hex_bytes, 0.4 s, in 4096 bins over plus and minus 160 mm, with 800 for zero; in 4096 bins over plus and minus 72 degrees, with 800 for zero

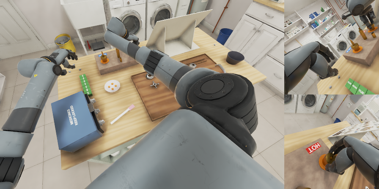R -74 500 721, 0 100 1, 74 -1 68, 34, tips 16 21 123, 26 71 124, 6 70 124, -14 43 56. L -389 440 511, 4 88 46, -8 47 -88, 32, tips 17 -23 124, 26 -71 125, 6 -71 124, -15 -71 121. Base. Head -40 57. Camera 589, 0 83 55, 100 0 0

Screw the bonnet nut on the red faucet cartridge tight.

7F480380380A7F972AA137C46F683380D880812800866819800800800800800800800800800AB7800800800800800800800800800800800800800800800800800
